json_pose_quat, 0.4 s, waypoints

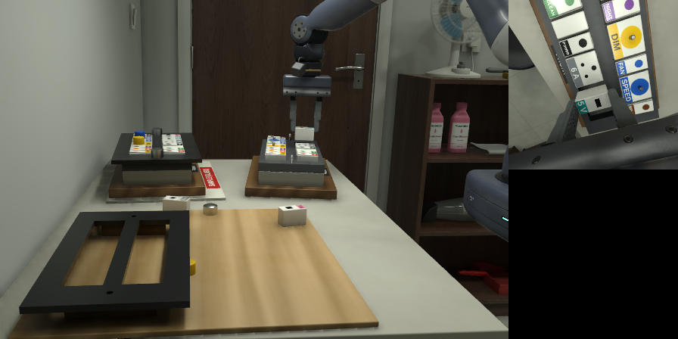R 410 -401 120, 0 1 -100, 99 -15 0, 44. Base. Camera 664 823 308, -11 -97 -23, -99 10 2
{"arm": {"position": [0.410, -0.401, 0.120], "rotation": [0.001, -0.760, -0.650, -0.004], "gripper": 0.044}, "base": [0.000, 0.000, 0.000]}

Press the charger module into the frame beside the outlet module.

{"arm": {"position": [0.409, -0.402, 0.112], "gripper": 0.033}}
